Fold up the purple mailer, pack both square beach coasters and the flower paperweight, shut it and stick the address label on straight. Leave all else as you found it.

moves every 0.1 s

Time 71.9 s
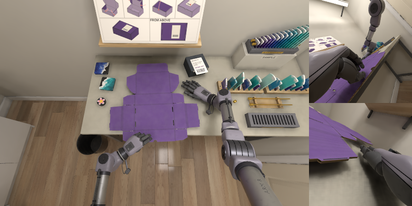C569 R559716343466592521439461569029t555604574i530643597m505653602r480644598l456622585e574638253 L491702273559567545447575460009t515463623i522439625m505439625r489460566l473462560e445649173 E500569

R499500500 Lt499511502
R496500501
R491500502 L500503500t499511502
R484500504 Lt500512503
R478500505
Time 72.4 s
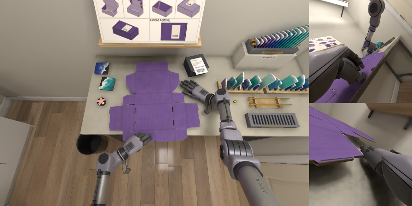C569 R555716344466592521439461569029t555604574i530643597m505653602r480644598l456622585e572639253 L491702273559567545447575460010t515465623i522439625m505439625r489460566l473462560e445649174 E500569

R475500506 Lt500512503
R477500506 Lt499512502
R484500504
R490500503
R496500501 L500500500
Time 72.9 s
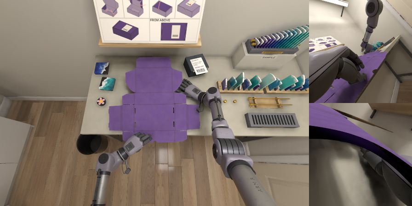C569 R546716346466592521439461569029t555604574i530643597m505653602r480644598l456622585e566639255 L491702273559567545447575460015t516469625i522439625m505439625r489460566l473462560e445649173 E500569

L500499500t498508501
L499496500
L499495500t497506501
L499493501t497505501
Ri500499501 L500492503t497504501
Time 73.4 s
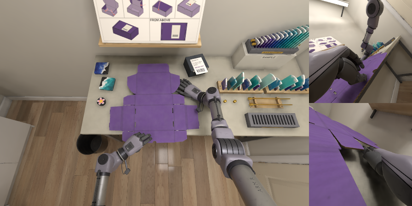C569 R545716347466592521439461569029t555604574i530643597m505653602r480644598l456622585e566639254 L491699273559567545447574459018t515472625i522439625m505439625r489460566l473462560e445649172 E500569

Ri500501500 L500491507
L499491514t500498500
Ri500501500 L497493529499500501500t501494499
L496497541499500502500
Ri500501499 L497503542499500502500t501495499
